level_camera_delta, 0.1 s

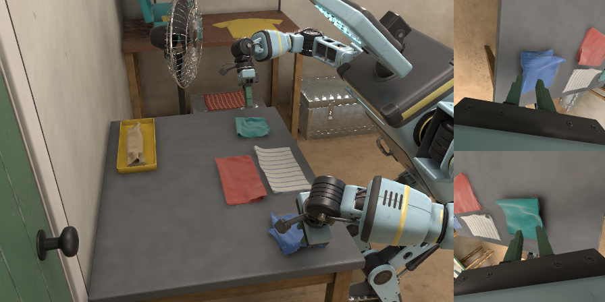R 68 718 1485, 9 87 -49, -15 49 86, 26. L 169 718 777, -8 87 48, -14 -48 86, 26. Base. Camera 1554, -1 53 85, 100 2 0

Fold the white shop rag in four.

R512479466513500501504 L485480514488500498504 B500500500
